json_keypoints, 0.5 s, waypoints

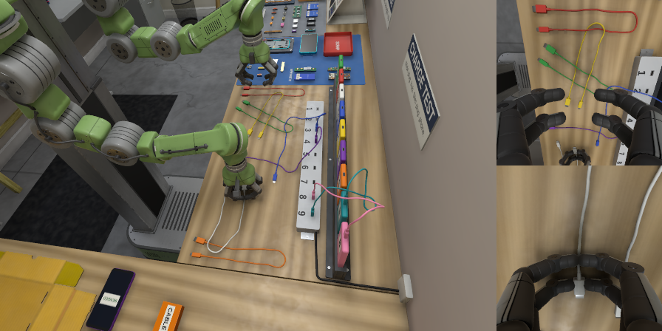R 516 -195 -3, 1 -2 -100, -99 -17 0, 0, tips 19 -7 130, 18 6 131, -18 13 130, -18 -14 130. L 524 154 158, 0 1 -100, 100 -1 0, 36, tips 19 26 131, 18 -26 131, -18 -26 131, -18 26 131. Base. Camera 714 -647 756, -21 58 -78, 98 17 -14
{"right": {"points": [514.9, -192.1, 116.8, 525.4, -193.3, -3.2, 505.7, -196.7, -3.2], "thumb": [18.6, -6.7, 130.3], "index": [18.4, 5.8, 130.6], "middle": [-18.4, 13.2, 129.5], "ring": [-18.4, -13.9, 129.5]}, "left": {"points": [523.9, 153.4, 278.5, 552.2, 154.2, 158.5, 496.2, 154.8, 158.4], "thumb": [18.8, 26.0, 130.9], "index": [18.4, -26.0, 130.7], "middle": [-18.4, -25.6, 130.6], "ring": [-18.4, 25.5, 130.6]}, "base": [0.0, 0.0, 0.000]}

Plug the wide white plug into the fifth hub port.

{"right": {"points": [512.1, -177.0, 171.3, 540.0, -178.6, 54.2, 521.3, -185.0, 51.5], "thumb": [18.5, 14.7, 111.5], "index": [18.4, -26.3, 99.7], "middle": [-18.4, -17.7, 103.7], "ring": [-18.4, 17.2, 103.7]}, "left": {"points": [524.5, 153.1, 278.2, 552.7, 153.9, 158.2, 496.7, 154.6, 158.1], "thumb": [18.8, 25.8, 130.8], "index": [18.4, -26.0, 130.9], "middle": [-18.4, -25.9, 130.7], "ring": [-18.4, 25.8, 130.7]}, "base": [0.0, -0.2, 0.000]}
